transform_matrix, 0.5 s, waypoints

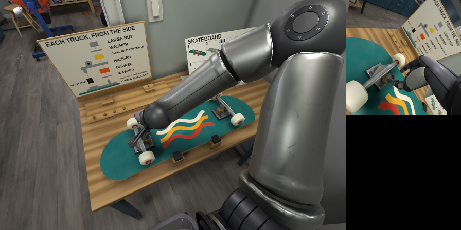R 440 -70 158, 0 0 -100, 98 20 0, 15, tips 12 20 104, 13 59 106, 5 36 62, -9 34 55. Base. Head -25 52. Camera 119 -33 637, 56 -26 -79, -42 -91 0
matrix: -0.195 0.981 -0.002 0.440 0.981 0.195 -0.002 -0.070 -0.002 -0.002 -1.000 0.158; gripper: 0.015; thumb: 0.012 0.020 0.104; index: 0.013 0.059 0.106; middle: 0.005 0.036 0.062; ring: -0.009 0.034 0.055
base: 0.000 0.000 0.000
head: -0.435 0.906

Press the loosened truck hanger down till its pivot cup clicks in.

matrix: -0.195 0.981 -0.004 0.440 0.981 0.195 -0.002 -0.070 -0.001 -0.004 -1.000 0.165; thumb: 0.013 0.020 0.104; index: 0.013 0.058 0.106
base: 0.001 -0.001 0.000
